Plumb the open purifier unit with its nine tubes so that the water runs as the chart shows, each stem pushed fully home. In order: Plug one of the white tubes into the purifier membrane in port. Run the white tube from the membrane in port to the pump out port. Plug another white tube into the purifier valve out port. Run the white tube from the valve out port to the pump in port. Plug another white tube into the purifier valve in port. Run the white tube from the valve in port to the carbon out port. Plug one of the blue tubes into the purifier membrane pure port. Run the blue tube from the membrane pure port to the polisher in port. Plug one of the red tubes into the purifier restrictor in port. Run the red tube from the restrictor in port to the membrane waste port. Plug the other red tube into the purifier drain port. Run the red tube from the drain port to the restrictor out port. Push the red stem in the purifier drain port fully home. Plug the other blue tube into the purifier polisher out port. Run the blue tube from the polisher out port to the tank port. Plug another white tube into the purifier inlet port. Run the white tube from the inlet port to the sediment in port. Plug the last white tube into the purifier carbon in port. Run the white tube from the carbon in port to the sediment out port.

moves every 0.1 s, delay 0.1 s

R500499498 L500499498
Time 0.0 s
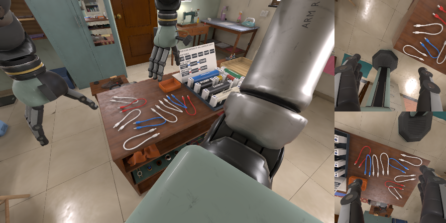C546 R501558367499600500439500421126t500425645i523574647m500574647r477574647e563486323 L428569309500600501561500579126t500576645i523426647m500426647r477426647e425491232 E448545

Li500498499r500498499
Li500490495r500490495
Li500486493r500486493
Li500480489r500480489
Li500484491r500484491
Li500487491r500487491
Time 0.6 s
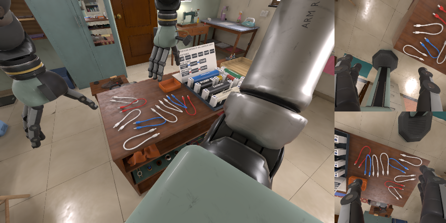C546 R501558367500600500438500421126t500425645i523574647m500574647r477574647e563486323 L428569309500600501561500579126t500576645i523407637m500426647r477407637e425491232 E448545

Li500491492r500491492
Li500494495r500494495
hold
Ri500503499r500503499
Ri500511495r500511495
Ri500517491r500517491
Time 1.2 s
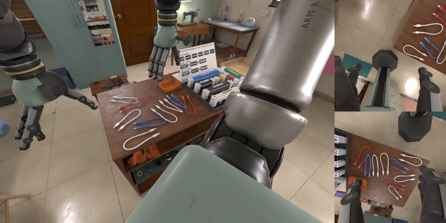C546 R501558367500600500438500421126t500425645i523575646m500574647r477575646e563486323 L428569309500600501561500579126t500576645i523397629m500426647r477397629e425491232 E448545

Ri500519489r500519489
Ri500514491r500514491
Ri500512491r500512491
Ri500509493r500509493
hold
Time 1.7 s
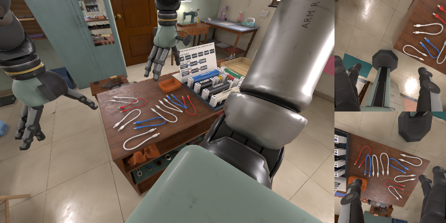C546 R501558367500600500438500421126t500424645i523599632m500574647r477599632e563486323 L428569309500600501561500579126t500576645i523397629m500426647r477397629e425491232 E448545

Ri500504497r500504497
R501496499 L501497498
R501490498e498491501 L501490498e501492502
R500482498e499483502 L500482499e500483502
R500475498e498477501 L500476499e501478502
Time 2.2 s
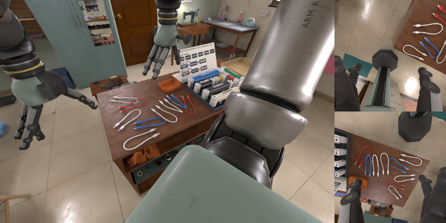C546 R501557367499600500439500421126t500424645i523603629m500574647r477603629e563486322 L428568309500600501561500579126t500576645i523397629m500426647r477397629e425491231 E448545

R500473498e496476499 L500474498e503478501
R500475498e497478500 L500475498e503479501
R500478498e498480501 L500478498e501480502
R500480499e499480502 L500480498e500481502
R501483499e500481504 L500484498e498482502
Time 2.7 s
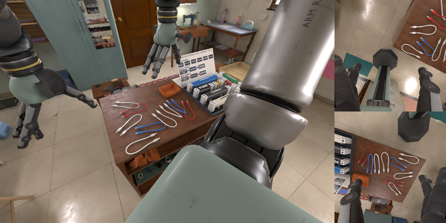C546 R501556367499600500439500421126t500424645i523603629m500574647r477603629e563484322 L428567309500600501561500579126t500576645i523397629m500426647r477397629e425489231 E448545

R501491498e501489504 L501491498e497489502
hold
hold
hold
hold
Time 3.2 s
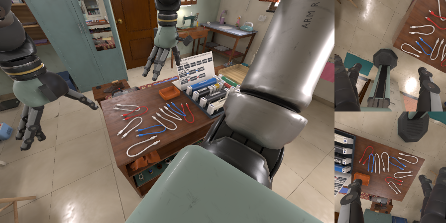C546 R501558367500600500438500421126t500424645i523603629m500574647r477603629e563486323 L428569309500600501561500579126t500576645i523397629m500426647r477397629e424491231 E448545

R500498498t500501500 L492500494503493500500t500499500m500501500
Rt500504500m500496500 L485502489506486499500t500496500m500504500
Rt500507500m500493500 L481502487507483499500t500493500m500508500
Rt500510500m500490500 L481502487507483499500t500490500m500510500
Rt500511500m500490500 L483502488507484500500t500489500m500510500
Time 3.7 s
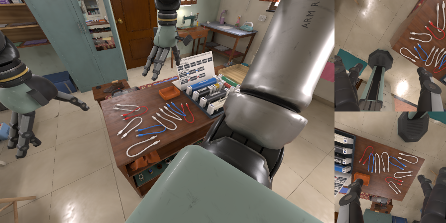C546 R501558367500600500439500421118t500431645i523603629m500567647r477603629e563486323 L421570305500599510541491591117t500569645i523397629m500434647r477397629e412493222 E448545

Rt500509500m500489500 L484502489507484500500t500491500m500510500
Rt500508499m500489499 L484502489507483499500t500492500m500511500
Rt500506499m500489499 L483502488507483499500t500494500m500511500
Rt500506500m500489500 L482502487507484499500t500494500m500511500
Rt500506500m500489499 L483502487507484499500t500494499m500511497
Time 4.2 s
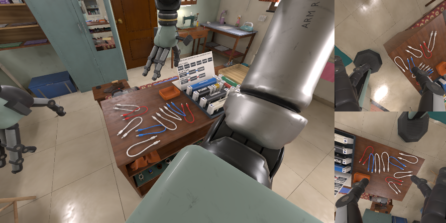C546 R501558367499600500438500421090t500443645i523603629m500550646r477603629e563486323 L411572300496597523511478597090t500558646i523397629m500450647r477397629e401497210 E448545

Rt500508500m500489494 L483502488507484498500t500493499m500511493
Rt500509500m500489489 L483502489507484497500t500492499m500511489
Rt500509499m500489486 L483502489508484496500t500491499m500511486
Rt500509496m500490489 L483503488508485496500t500491496m500510490
Rt500509493m500490494 L482502488508485496500t500491493m500510494e488510475
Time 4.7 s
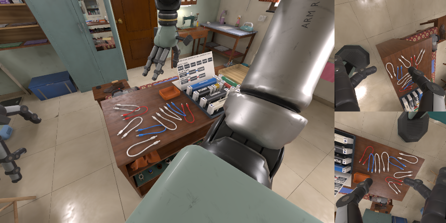C546 R501558367499600500438500421061t500453644i523603629m500532633r477603629e563486323 L402573294493594535481465591061t500547644i523397629m500468632r477397629e392504197 E448545

Rt500509490m500490498 L482502488508485495500t500491490m500510498
Rt500509488m500495500 L483502488508485495500t500490488m500505500
Rt500509489m500495500 L483503488508485495500t500490490m500505500
Rt500509493m500496500 L483502489508485495500t500491493m500504500
Rt500508497m500496500 L483502489508485495500t500492497m500504500
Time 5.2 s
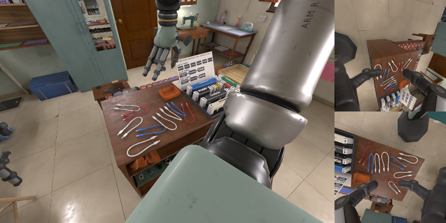C546 R501558367500600500438500421037t500468629i523603629m500523631r477603629e564486323 L392575289490588546452455575037t500532629i523397629m500477631r477397629e386511183 E448545

Rt500507500 L483503489508485495500t500493500
Rt500506501 L483503488508486494500t500494501
Rt500502500 L483502488508487493500t500497500m500502499
Rt500505498i500498501m500492496r500498501 L483502489509487492500t500493497i500502502m500511495r500502502
Rt500501500i500499500m500499500r500499500 L483502489509487491500t500499500i500500499m500501500r500500499
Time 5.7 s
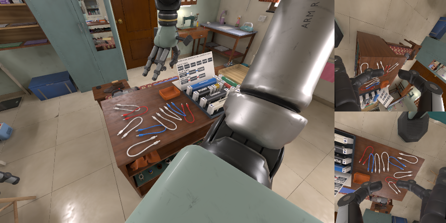C546 R501558367500600500438500421026t500475629i523602630m500519630r477602630e564486323 L382577284486581557429452552024t500524629i523398629m500482629r477398629e383520170 E448545

Rt500503500i500500499m500501500r500500499 L483503489509487491500t500498500i500500499m500502500r500500499
Rt500502501i500502499m500504502r500502499 L483503489509487492500m500494502e501514476
Ri500501500r500501500 L483502489509487491500i500496496m500496501r500496496e502514477
L483501489509487491500t500499500i500496496r500496496
Ri500499501r500499501 L483502489509487491500i500496496r500496496
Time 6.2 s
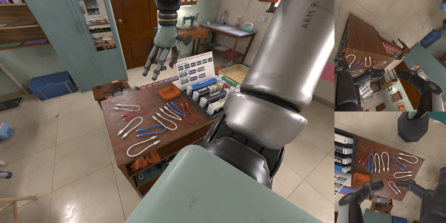C546 R501558367500600500438500421024t500478629i523603629m500520631r477603629e563486323 L373578279485574565413459527024t500522629i523401632m500481630r477401632e383529156 E448545

L483503489509487492500i500496496r500496496
L484503490509488492500i500496496r500496496
Ri500501499r500501499 L491501493506493495500i500496496r500496496
Ri500502498r500502498 L498499497
hold
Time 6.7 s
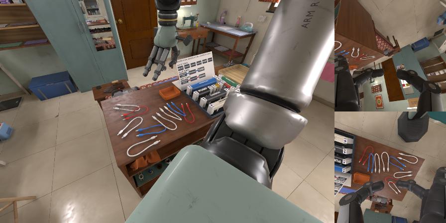C546 R501558368500600500438500421024t500478629i523601631m500520631r477601631e564486323 L365579275481567572405468504024t500522629i523401633m500480630r477401633e385536149 E448545

hold
Li500496496r500496496
hold
R501499498
R502498498 L502499498
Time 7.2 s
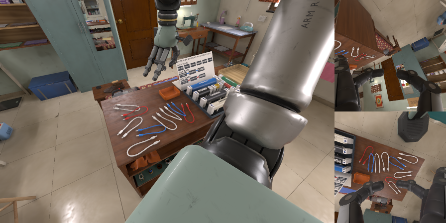C546 R501558367500600500438500421024t500478629i523601631m500520631r477601631e564486323 L365579275481567572405468505024t500522629i523402633m500480630r477402633e385536149 E448545

Li500496496r500496496
hold
R501500499
hold
Li500496496r500496496
R502499500500500501500
R504500501500501502500 Li500494494
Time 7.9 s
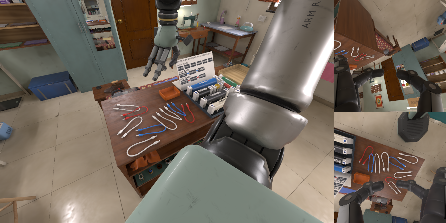C546 R501558367499600500439500421024t500478629i523601631m500520631r477601631e564486323 L366579274481567572405468505024t500522629i523402633m500480630r477402633e385536149 E448545

R507501502500501503500
R509502504500502504500 Lr500496496
R511503505500502505500 Li500496496
R511505506499502507500
R511507506499502508500
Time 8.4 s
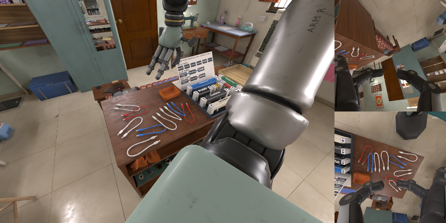C546 R505559370492600500436495423024t500478629i523601631m500520631r477601631e573492325 L366579274481567572405468505024t500522629i523401632m500480630r477403634e385536149 E448545

R511509506499502508500 Lr500496496
R509512506499502509500
R506514506498502510500 Li500496496
R502516504498501511500
R498518503498499512500 Lr500496497
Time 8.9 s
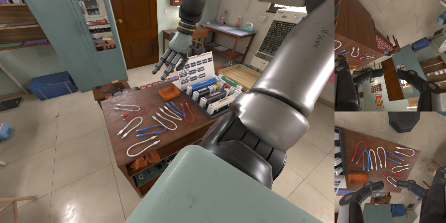C546 R509565374474597497436481426024t500478629i523601631m500520631r477601631e587507329 L366579274481567572405468505024t500522629i523402633m500480630r477403634e385536149 E448545

R492519501498498512500e518543515
R485520499498497512500e513546518 L500499499i500496496
R478520496498496512500e506546520 Lr500496496
R471518494498495512500e500545521
R465515491498493512500e494546523 Lr500496497
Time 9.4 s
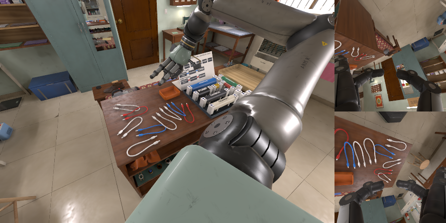C546 R501576374453588491446464424024t500478629i523601631m500520631r477601631e593531338 L365579274481567572405468505024t500522629i523402633m500480630r477400632e384536149 E448545

R460512488499491512500e488542523 Li500494494
R457509485500489511500e483537523
R455506483501488510500e476533524 Li500496496r500499499
R454504481502487510500e472530523 Li500496496
R454501478503485509500e469525521
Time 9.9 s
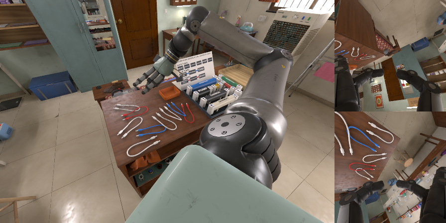C546 R475582366438576478473454415024t500478629i523601631m500520631r477601631e583551350 L365579274481567572405468505024t500522629i523402633m500480630r477397629e385536149 E448545

R456499477504484508500e467517521 Li500496496
R457497476505484507500e466508519
R460496475506484506500e464505517
R462494475507485505500e464499515
R464494474508485505500e465495512 Li500496496
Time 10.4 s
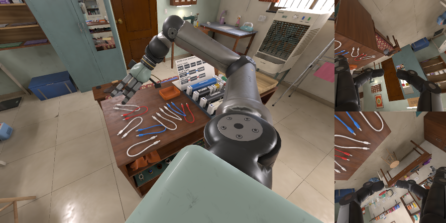C546 R452581353438571466506461408024t500478629i523601631m500520631r477601631e564555360 L366579274481567572405468505024t500522629i523402633m500480630r477398629e385536148 E448545

R468493475509486504500e466492510 L501499499
R472493476509487503500e467491509
R475493478509488502500e469487507
R479494480508489502500e473486504 Li500496496
R482494482508490502500e476485502
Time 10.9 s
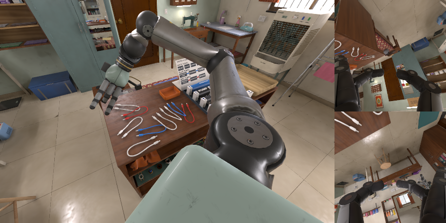C546 R436578341443574464530477407024t500478629i523601631m500520631r477601631e547549364 L366579274481567572405468505024t500522629i523402633m500480630r477398629e385535149 E448545

R485495484508491501500e477484501
R488495487508493501500e480486500
R490496490507494501500e484489500 Li500496496
R492497492505495500500e486488499
R495497493504496500500
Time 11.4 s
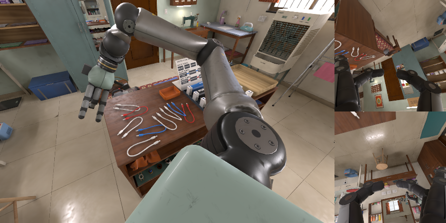C546 R429576334447578466543490410024t500478629i523601631m500520631r477601631e538542364 L366579274481567572405468505024t500522629i523403634m500480630r477398629e385535149 E448545

R497498495503498500500
R499499497
Li500496496
hold
hold
hold
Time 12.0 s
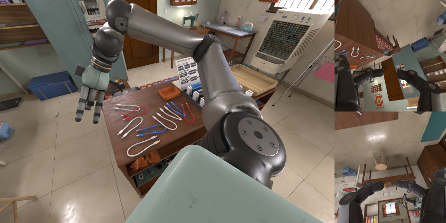C546 R428576333448579467545492411024t500478629i523601631m500520631r477601631e536540364 L366579274481567572405468505024t500522629i523403634m500480630r477398629e385535148 E448545

Li500496497
B500497498
B501489494
Li500496496 B501479488
R504500504500499501500 B501468482
R505500505 Li500496497 B502458477
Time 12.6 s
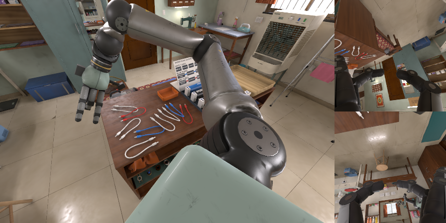C545 R429576334448579467545493411024t500478629i523601631m500520631r477601631e538541365 L366579275481567572405468505024t500522629i523401632m500480630r477398629e386535150 E448545

B502450472
B502444469
Li500499499 B502439466
B502435464
B502433462
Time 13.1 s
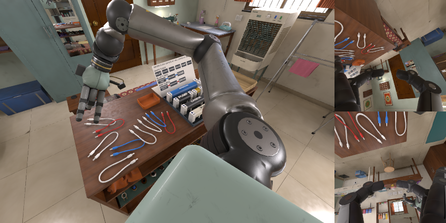C546 R428576333448579467545493411024t500478629i523601631m500520631r477601631e537540364 L366579274481567572405468505024t500522629i523397629m500480630r477398629e386535149 E448545

B502434462
B501437464
B501440467
B502446470
B502454473
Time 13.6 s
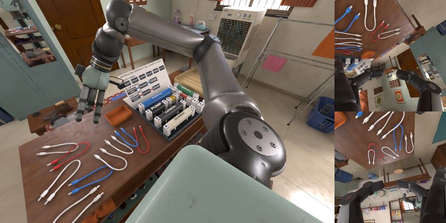C546 R428576333448578467545493411024t500478629i523601631m500520631r477601631e539540365 L366579274481567572405468505024t500522629i523398629m500480630r477398629e386535151 E448545

B502462478
B502471484
B501481489
hold
hold
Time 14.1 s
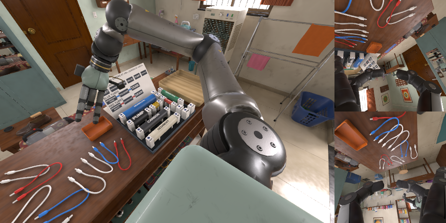C546 R428576332447578467545493411024t500478629i523601631m500520631r477601631e535540362 L365579274481567571405468505024t500522629i523398629m500480630r477398629e384536147 E448545

hold
hold
hold
hold
hold
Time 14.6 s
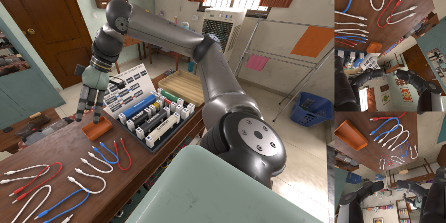C546 R428576333448579467545493411024t500478629i523601631m500520631r477601631e536540364 L366579274481567572405468505024t500522629i523398629m500480630r477398629e385535148 E448545

hold
hold
hold
E501500
E515501
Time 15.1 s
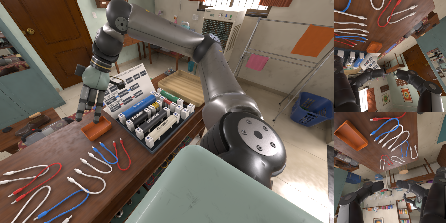C546 R428576333448579467545493411024t500478629i523601631m500520631r477601631e536540364 L366579275481567572405468505024t500522629i523398629m500480630r477398629e385535149 E448545

E541504
E575507
E605510
E628512
E637512
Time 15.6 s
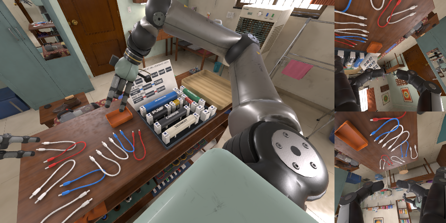C548 R476575354439579490506493400024t500478629i523601631m500520631r477601631e587540339 L395578325511567573415468542024t500522629i523398629m500480630r477398629e363535202 E472547

E632512
E613510
E583508
hold
hold
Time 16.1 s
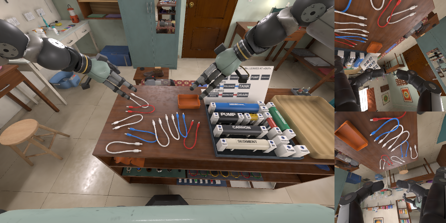C551 R544574350443579524454493412024t500478629i523601631m500520631r477601631e632539279 L460577367548567557449468580024t500522629i523398629m500480630r477398629e369534279 E503550

hold
hold
hold
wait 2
L496517498495501505500
L492535497490501510500
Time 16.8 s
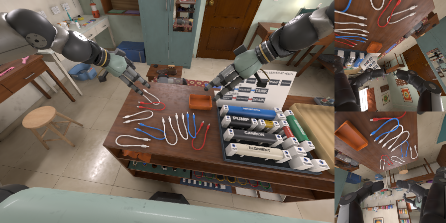C551 R550574348444579526450493414024t500478629i523601631m500520631r477601631e634538274 L466580369549570553454469583024t500522629i523398629m500480630r477398629e372533286 E506550

L491543497489501512500
L491542497488501512500
L491541496488501512500e519495522
L491542496489501512500e521496523
L491541496489501512500e523499524
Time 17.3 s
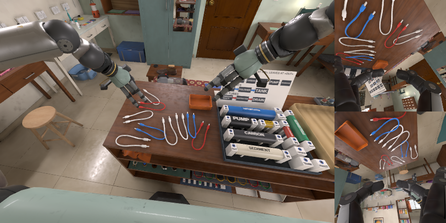C551 R549574348444579526450493414024t500478629i523601631m500520631r477601631e634538273 L460604367532589534462479590024t500522629i523398629m500480630r477398629e380532296 E506550

L491541496488501511500e524501524
L491543497488501512500
L491542497489501512500
L491542497489501512500
L492539497489501511500
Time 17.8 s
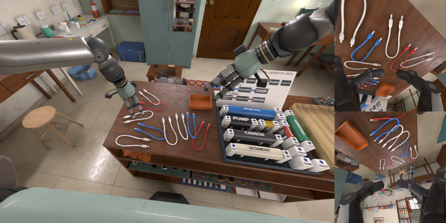C551 R549574348444579526450493414024t500478629i523601631m500520631r477601631e634538273 L455628365512599512467492594024t500522629i523398629m500480630r477398629e394535309 E506550

L495524497493500507500
hold
L499499498
hold
L502502500
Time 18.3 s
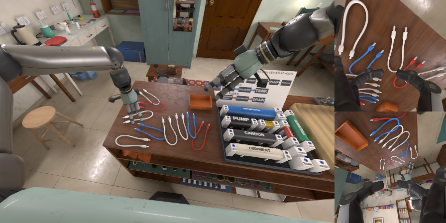C551 R549574348444578526450493414024t500478629i523601631m500520631r477601631e634538273 L454634364506600506467496594024t500522629i523398629m500480630r477398629e399537313 E506550

L513518503497499501500
L525534506495497502500
L528541507494497503500e545522523
L525539506495497502500e542522518
L518534503497498501500
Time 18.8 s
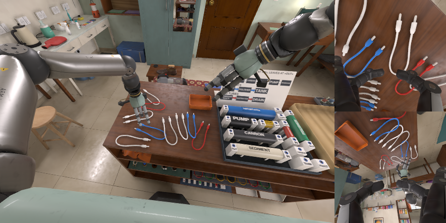C551 R549574348444579526450493414024t500478629i523601631m500520631r477601631e633539273 L464649367503600498464503593024t500522629i523398629m500480630r477398629e416546322 E506550

L510528501499499501500
L503521500500499500500
L500518499
L499514499
L500510499
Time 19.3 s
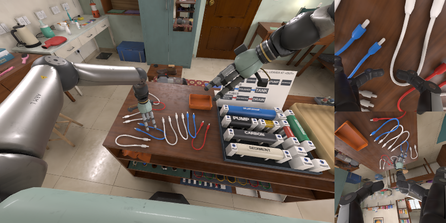C551 R549573348444578526450493414024t500478629i523601631m500520631r477601631e633538273 L468662368502600496462505592024t500522629i523398629m500480630r477398629e423553324 E506550

L500505499
L500503498
Lt500501502
hold
Lt500500502m500501500
L499501498t500497502m500504501
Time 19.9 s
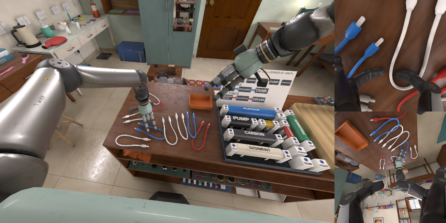C551 R549573348444578526450493414024t500478629i523601631m500520631r477601631e633538273 L468664369502600496462504592023t500521627i523398629m500480630r477398629e423554324 E506550

L499500499
Lt500497501m500505500
Lt500497501m500505500
Lt500497501m500505500
Lm500505500
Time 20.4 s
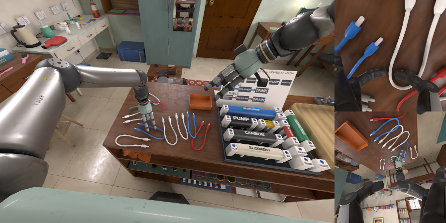C551 R549573348444578526450493414024t500478629i523601631m500520631r477601631e633538273 L467663369502600496462504592013t500517628i523398629m500487631r477398629e423554324 E506550

Lt500497501m500505500
Lt500497501m500505500
L499500498t500497501m500505500
Lt500496501m500505500
L499498498t500496500m500505499
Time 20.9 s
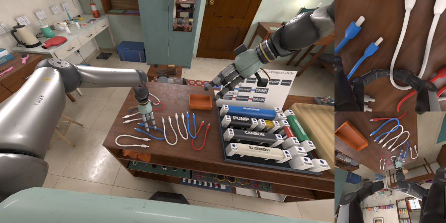C551 R549573348444578526450493414024t500478629i523601631m500520631r477601631e633538273 L467663369502600496462504592003t500513629i523398629m500493631r477398629e423554324 E506550

L499497498t500496500m500506499
Lt500495500m500507499
L500498499t500498498m500505497
Lt500494496i500504503m500510493r500504503
Lt500490494i500506505m500515490r500506505
